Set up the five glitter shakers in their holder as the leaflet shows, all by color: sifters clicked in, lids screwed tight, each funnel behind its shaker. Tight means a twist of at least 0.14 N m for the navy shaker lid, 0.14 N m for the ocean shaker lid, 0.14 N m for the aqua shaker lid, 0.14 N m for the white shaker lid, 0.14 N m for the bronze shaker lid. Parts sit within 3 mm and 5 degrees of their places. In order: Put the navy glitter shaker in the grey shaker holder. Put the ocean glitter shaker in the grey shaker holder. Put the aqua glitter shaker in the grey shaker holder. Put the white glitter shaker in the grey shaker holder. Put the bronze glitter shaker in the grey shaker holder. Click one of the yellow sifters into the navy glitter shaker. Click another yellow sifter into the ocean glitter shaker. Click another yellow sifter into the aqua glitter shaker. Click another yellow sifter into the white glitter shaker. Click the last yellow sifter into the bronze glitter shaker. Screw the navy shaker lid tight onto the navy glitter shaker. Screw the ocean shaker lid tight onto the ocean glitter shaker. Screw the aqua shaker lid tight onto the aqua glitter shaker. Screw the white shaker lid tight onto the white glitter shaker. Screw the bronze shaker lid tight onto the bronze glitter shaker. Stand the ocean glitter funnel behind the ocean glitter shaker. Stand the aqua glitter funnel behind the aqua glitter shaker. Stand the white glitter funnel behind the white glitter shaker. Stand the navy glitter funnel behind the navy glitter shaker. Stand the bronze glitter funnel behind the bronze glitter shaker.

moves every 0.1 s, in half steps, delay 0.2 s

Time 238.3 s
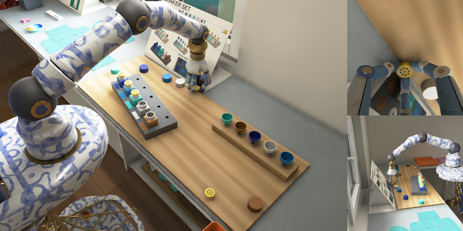C544 R519695492500600500405500531025t500480646i517510646m481511646e469592442

Rt500527484
R498496499i467481475m534480474
R490480492500502500500
R479462483500506500500
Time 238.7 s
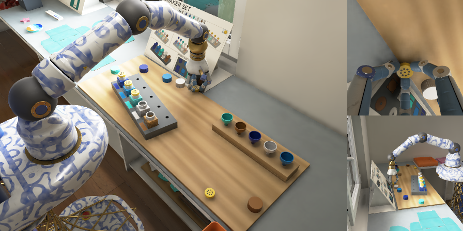C544 R519695492500600500405500531023t500481645i516510645m482511646e469592442

R460454466500518500500
R440458452500530500500
R429462445499536502500
R426464444499538502500
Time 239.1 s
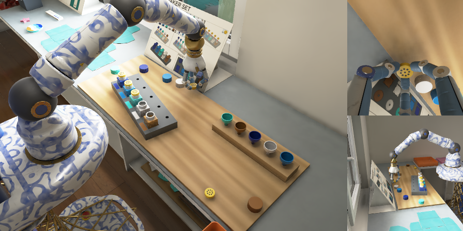C544 R514688488501600500407500537023t500481645i516510645m482511646e465582440

R427466442499538502500
R425466441499538502500e442434474
R427466442498538504500e440440473
R426466444498538504500
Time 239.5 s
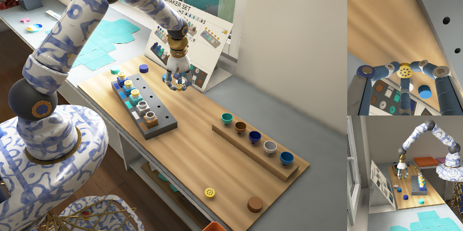C544 R499680477501600501421500561023t500481645i516510645m482511646e455564433

R427468442499536502500
R427468442499536502500
R427468442497538503500
R429472445497534503500
